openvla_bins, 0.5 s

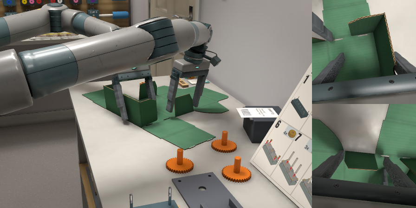R 93 5 1285, -17 89 41, -77 14 -63, 112. L -55 32 1252, 21 98 -2, -80 16 -58, 111. Base. Camera 501, 1 -93 -36

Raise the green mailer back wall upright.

120 127 120 127 126 128 224 128 128 128 128 128 128 224 128 128 128
